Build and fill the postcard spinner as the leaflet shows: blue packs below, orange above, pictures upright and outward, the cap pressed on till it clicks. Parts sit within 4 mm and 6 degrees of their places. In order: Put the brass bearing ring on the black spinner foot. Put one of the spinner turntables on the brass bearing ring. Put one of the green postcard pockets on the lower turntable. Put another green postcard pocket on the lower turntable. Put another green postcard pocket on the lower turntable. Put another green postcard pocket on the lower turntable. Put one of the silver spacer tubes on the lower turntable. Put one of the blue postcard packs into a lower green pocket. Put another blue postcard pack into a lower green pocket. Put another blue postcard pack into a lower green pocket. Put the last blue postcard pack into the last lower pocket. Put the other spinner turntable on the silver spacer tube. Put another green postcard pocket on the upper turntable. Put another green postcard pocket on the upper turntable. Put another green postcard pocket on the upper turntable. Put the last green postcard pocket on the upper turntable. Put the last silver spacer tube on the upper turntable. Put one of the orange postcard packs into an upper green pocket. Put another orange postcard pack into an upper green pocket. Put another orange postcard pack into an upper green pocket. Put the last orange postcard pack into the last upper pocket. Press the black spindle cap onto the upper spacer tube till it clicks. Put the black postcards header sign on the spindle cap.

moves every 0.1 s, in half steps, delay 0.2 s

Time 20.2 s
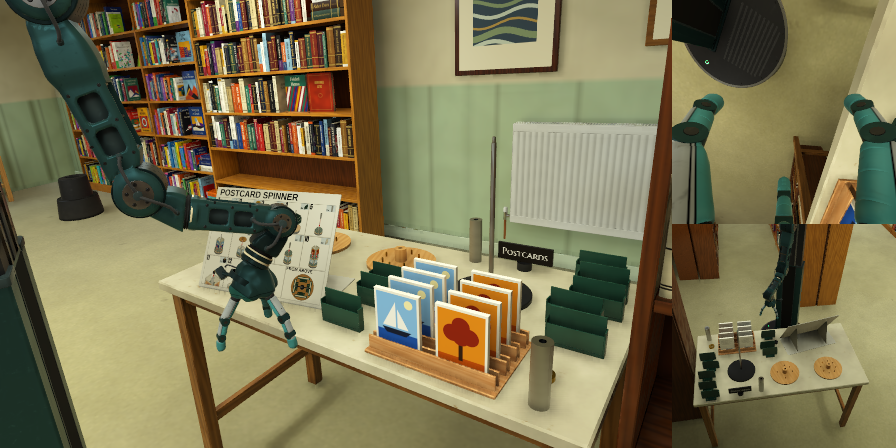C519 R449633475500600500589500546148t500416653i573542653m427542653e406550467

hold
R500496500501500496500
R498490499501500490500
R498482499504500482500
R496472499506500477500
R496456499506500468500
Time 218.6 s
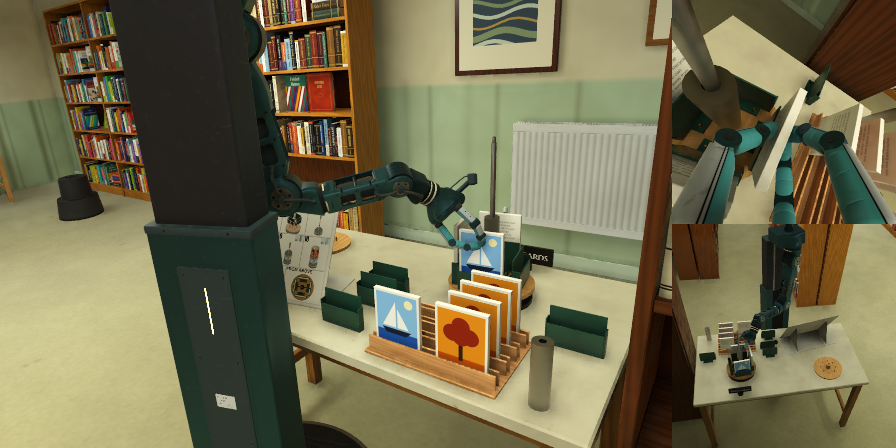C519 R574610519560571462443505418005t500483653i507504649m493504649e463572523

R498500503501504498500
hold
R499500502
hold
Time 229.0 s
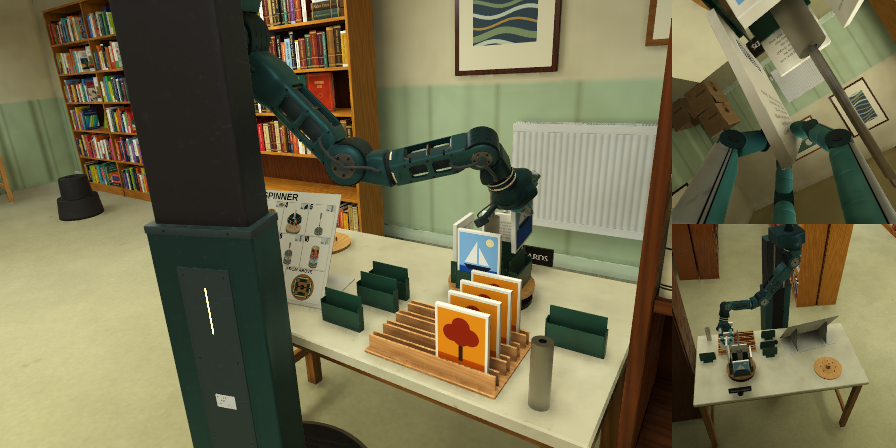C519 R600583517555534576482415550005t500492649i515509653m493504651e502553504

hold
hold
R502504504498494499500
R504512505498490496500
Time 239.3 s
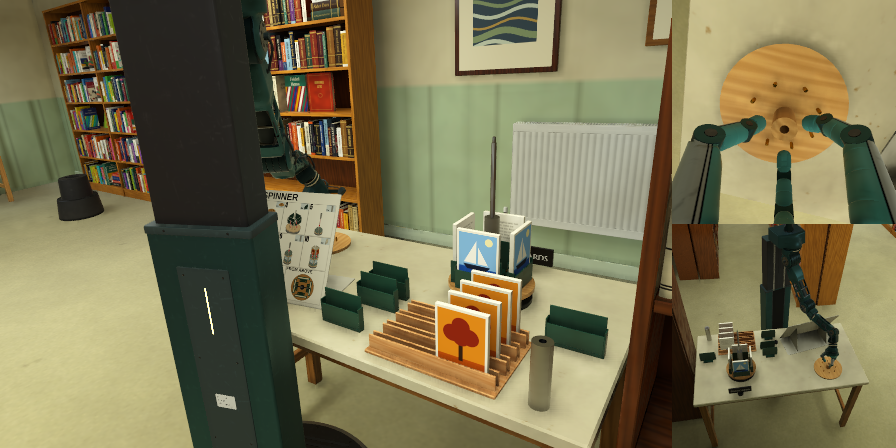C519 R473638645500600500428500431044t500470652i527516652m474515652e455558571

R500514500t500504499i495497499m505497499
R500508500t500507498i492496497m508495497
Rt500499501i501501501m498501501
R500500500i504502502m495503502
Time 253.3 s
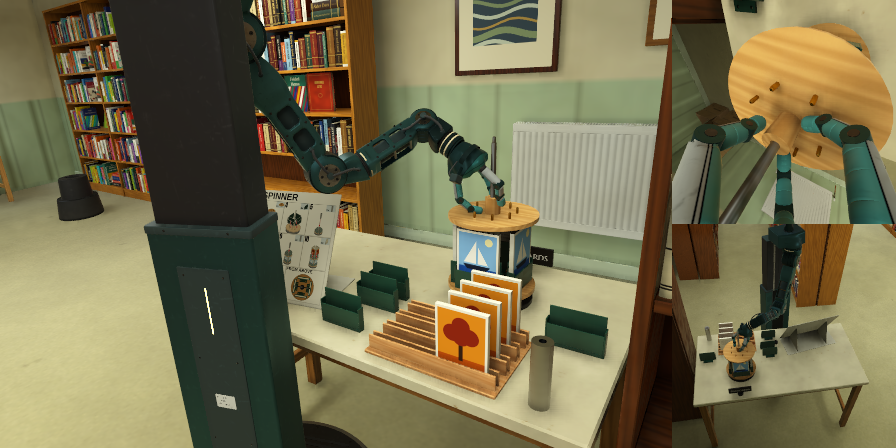C519 R585590534550587500457525587048t500467653i528516653m472516653e488564533

R500482500
R500466500
R497460500
R490466500
R471480499
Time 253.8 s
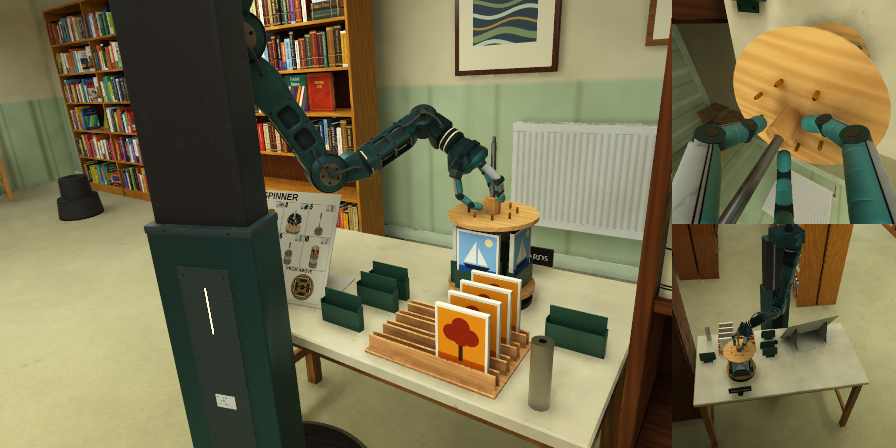C519 R585585534550587500457525587048t500468653i528516653m472516653e489563533

R451494499
R433500501
R426498501503502500500
R434500499511508498500
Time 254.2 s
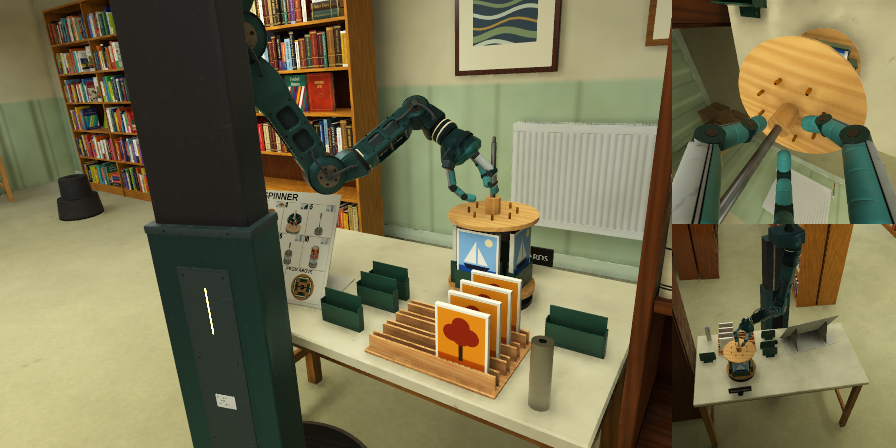C519 R578582534550587500457525587048t500468653i528516653m472516653e483566532

R451500499520516497500
R467498501532524496500
R476496502543532494500
R482496504549538491500
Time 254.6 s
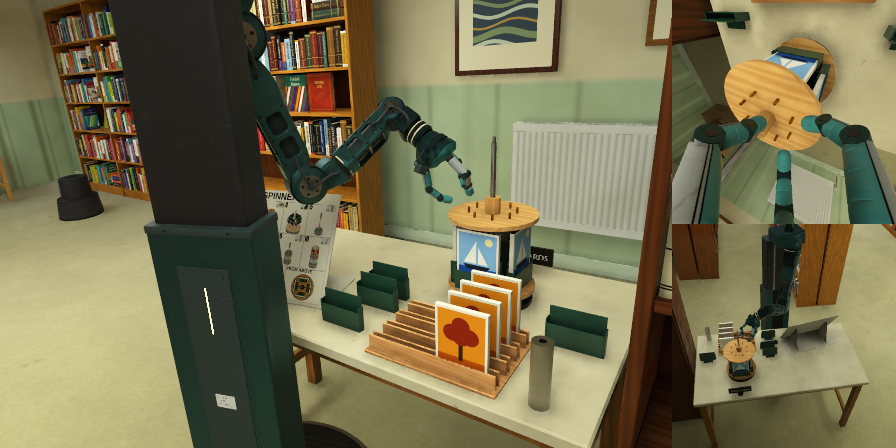C519 R565581535552585505465517592048t500468653i528516653m472516653e475569530

R484496506551540490500
R485496507551542490500
R487494505553542489500
R488494503551542487500
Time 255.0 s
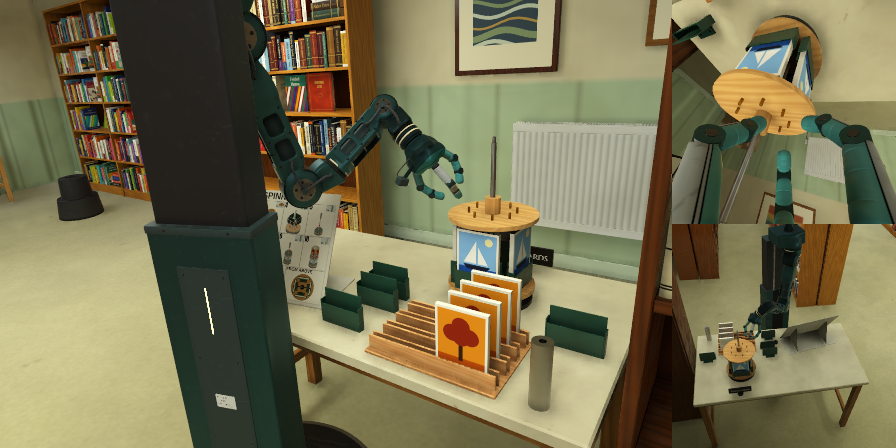C519 R561580536561577519491483598047t500468653i528516653m472516653e471570528

R487496501550544489500
R488498499550546492500
R488498496549546493500
R485502494548546495500
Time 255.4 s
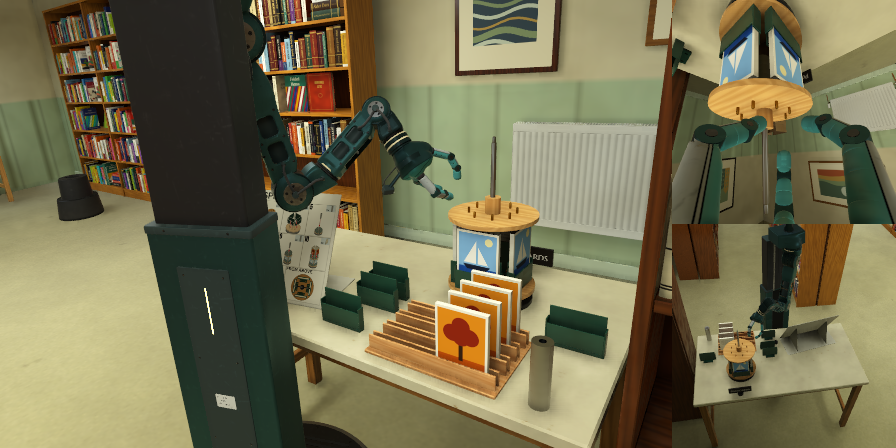C519 R559579537576561523521444580048t500468653i528516653m472516653e466572526

R484504491548548495500
R483508490548548498500
R483510490547548499500
R481514489545550503500
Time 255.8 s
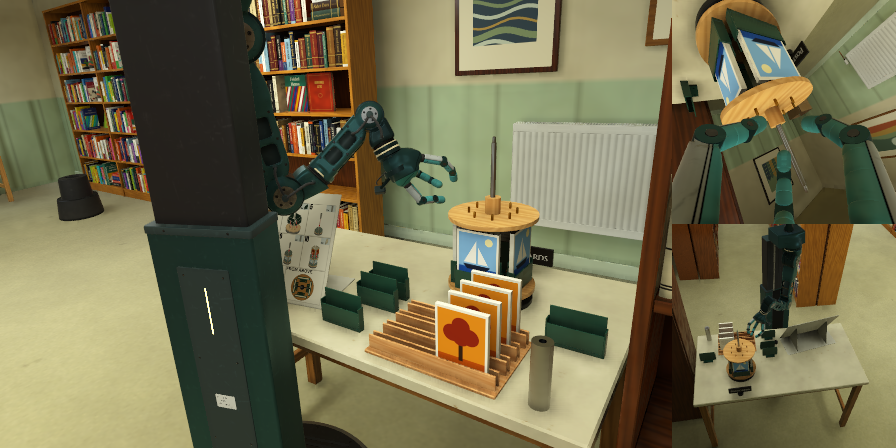C519 R556579535584552514541421545048t500468653i528516653m472516653e461573524

R481518489545552505500
R478522489544552507500
R475526490545550510500
R474530491542550513500
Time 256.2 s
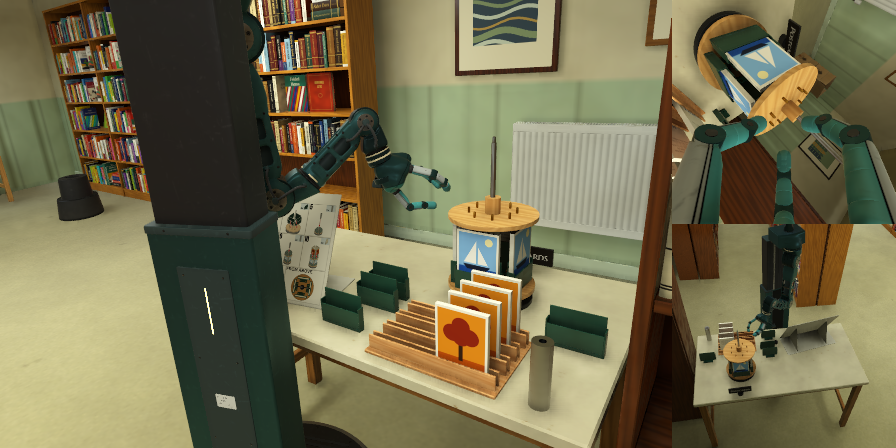C519 R552582533586551501551414506048t500468653i528516653m472516653e456573523

R472532495541552515500
R472534497542552518500
R471538499540550519500
R470540501539550521500
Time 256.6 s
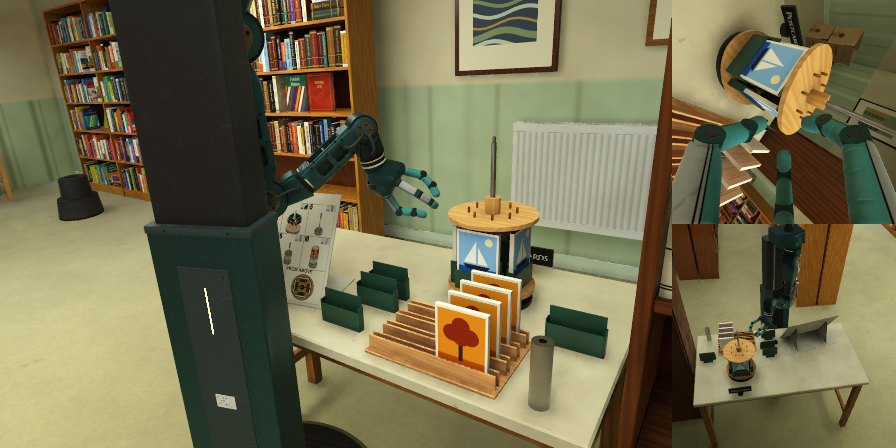C519 R546589531578561487552424460048t500468653i528516653m472516653e453573523

R468538504540550524500
R467536508537552527500
R469536509535552527500
R469534512533550529500
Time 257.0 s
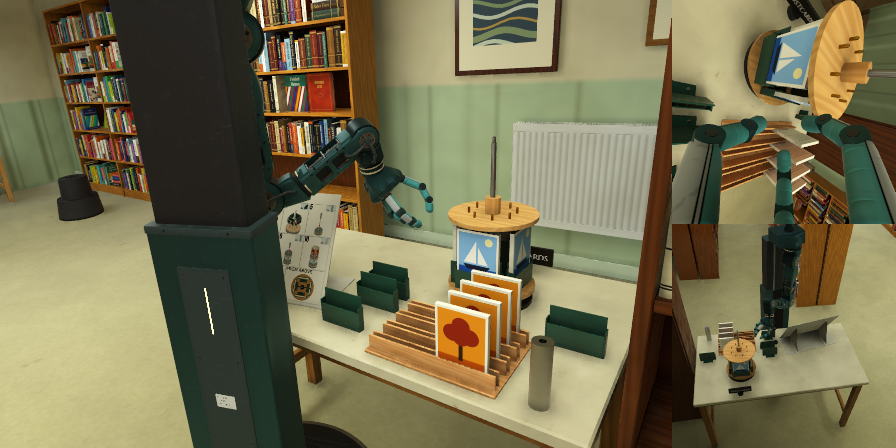C519 R538599531558579481538453421048t500468653i528516653m472516653e452573522

R466532513532550531500
R468530514531552532500
R470528515531552532500
R474522516528552533500
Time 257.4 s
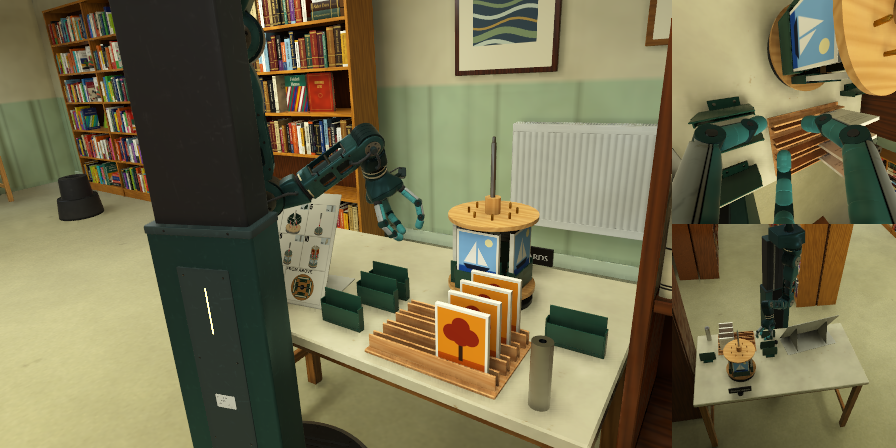C519 R532605534536592483516476404047t500468653i528516653m472516653e453573522

R474518516525554533500
R478516516523554534500
R481516516523554534500
R486516517521552532500
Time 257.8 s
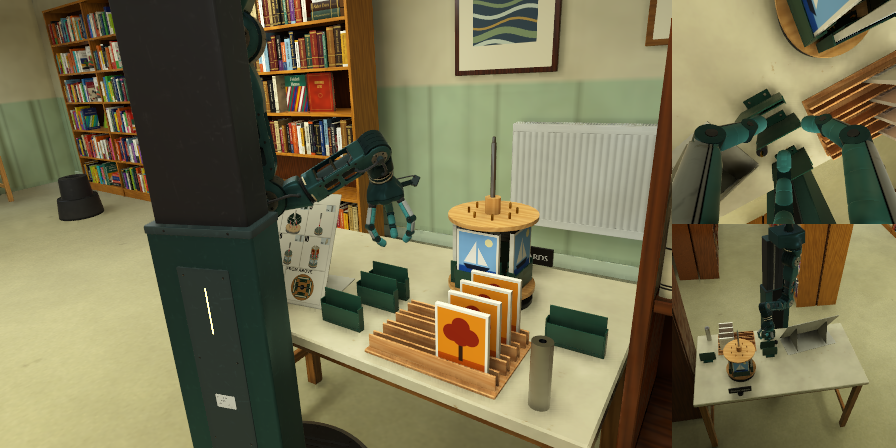C519 R525610538508600494480496402047t500468653i528516653m472516653e455573522

R490520517519548531500
R494526515514540525500
R497534510510530517500
R498534506506518509500
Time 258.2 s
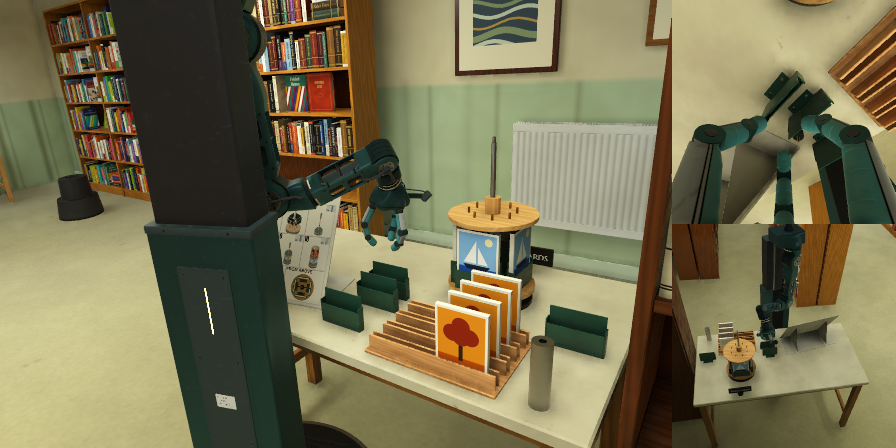C519 R522614542485598510447501415047t500468653i528516653m472516653e457573522

R498528503504508505500
R499514502
hold
hold
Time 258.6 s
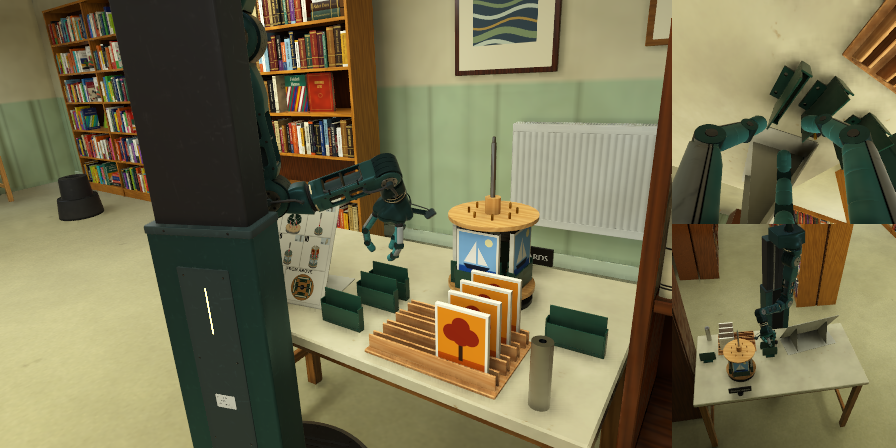C519 R521620543479596516437500422047t500468653i528516653m472516653e457573522

hold
R500500500
hold
R503500500
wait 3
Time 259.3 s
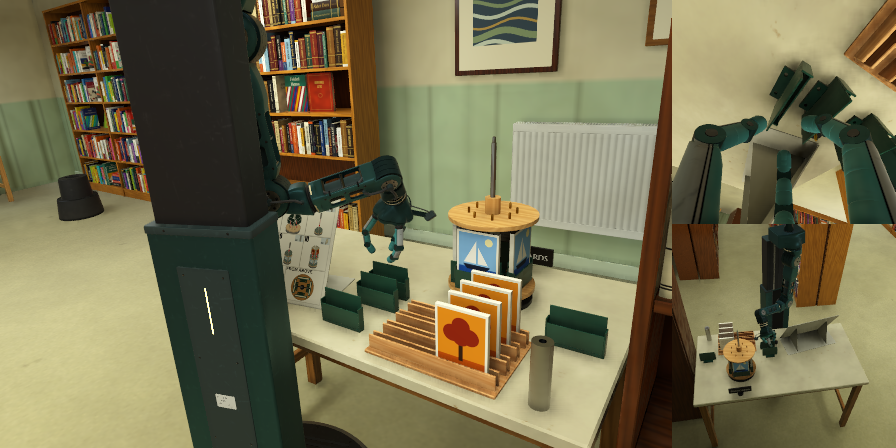C519 R522620543479596516437500422047t500468653i528516653m472516653e457573522

R500514497
R500530493
R499548494
R501560498500500497500
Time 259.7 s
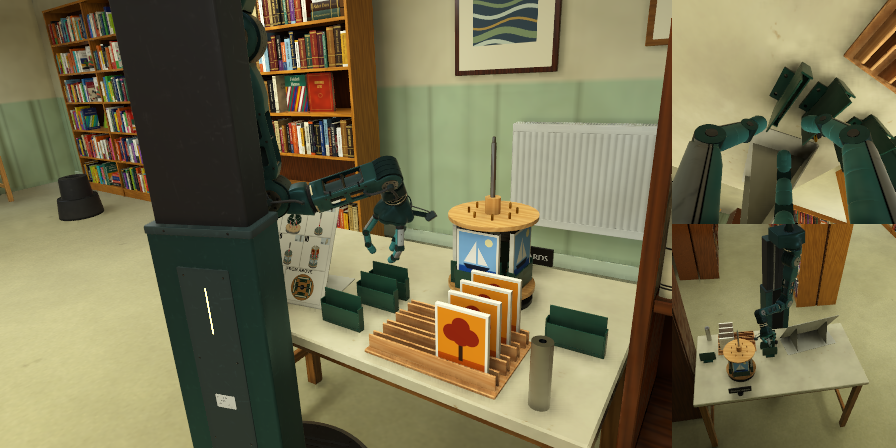C519 R522623542479596516437500422047t500468653i528516653m472516653e457573522

R500562500
R500556500t500503500i497499500m503499500
R500544500500500500500t500504499i496497499m505497499
R501532498t500502500i498499500m502499500
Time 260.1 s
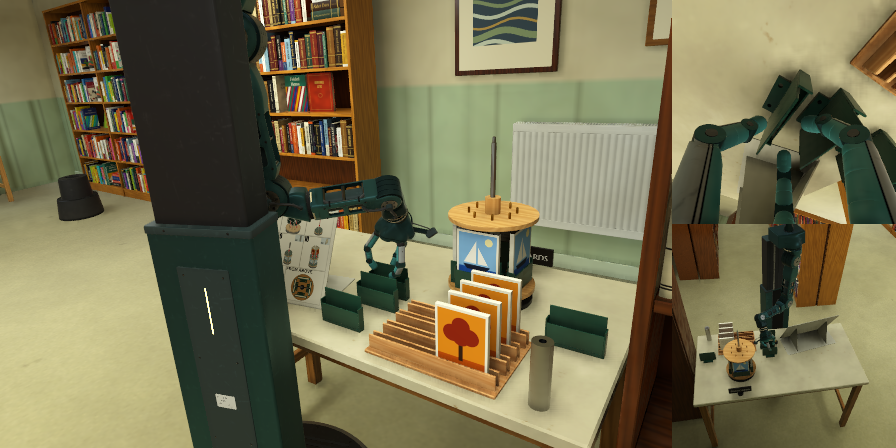C519 R522636542480597516437500422047t500468653i528516653m473516653e457573522

R501522498t500504499i496497499m504497499
R500514500t500500501i500500501m499500500
hold
R499502502t500498500i502501500
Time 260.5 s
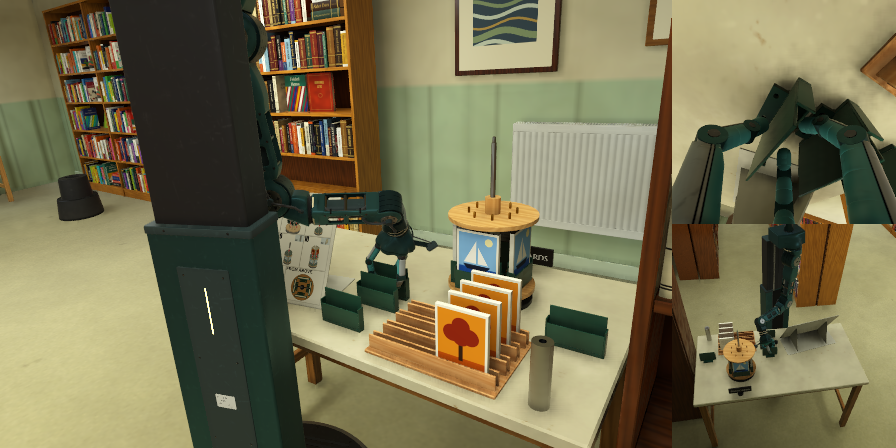C519 R522641542480597516437500422039t500472652i524514652m476514652e458573522

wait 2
Rt500503500i497498500m502499500
R500502500t500504500i496498500m504498500
Rt500504500
Rt500504500i496498500m504498500
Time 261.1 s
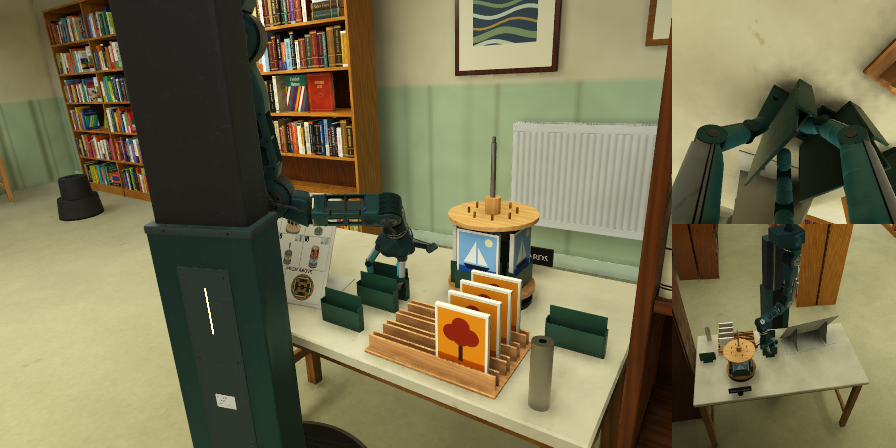C519 R522641542480597516437500422040t500472652i524514652m476514652e458573522

Rt500504500i496498500m504498500
Rt500504500i496498500m504498500
Rt500505500i496498500m504498500
Rt500499500i496498500m504498500
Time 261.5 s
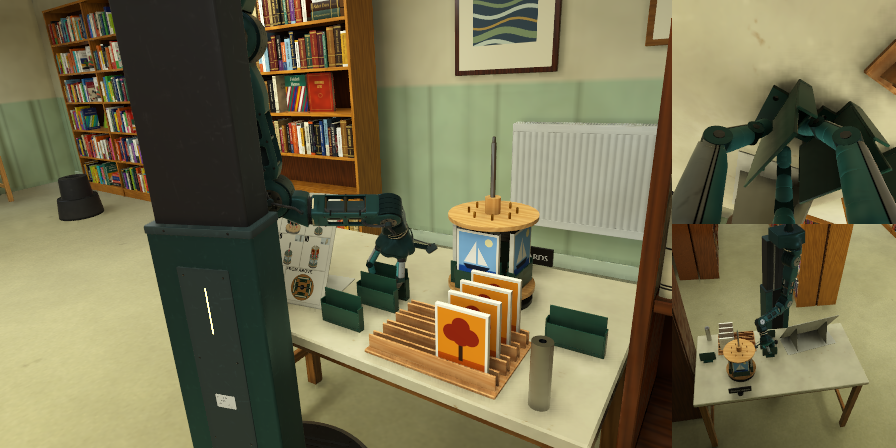C519 R522642542480597516437500422029t500477652i520511652m480512652e458573522

Rt500499500i500500499m505497500
Ri501500500
Rm505497500
Rt500503499i497498499m504498498
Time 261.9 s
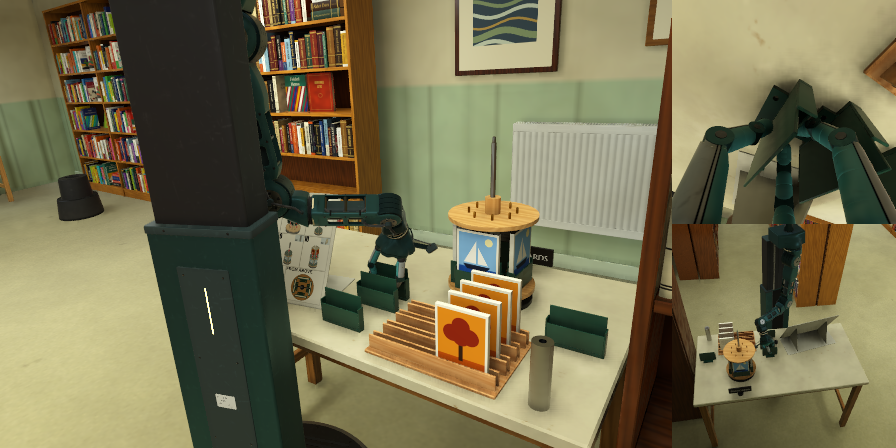C519 R522642542480597516437500422026t500476653i518510652m484509653e458573522

Rt500509496i489494495m511494494
Rt500515494i483490491m517490490
Rt500517493i484490491m518490489
Rt500517492i487493493
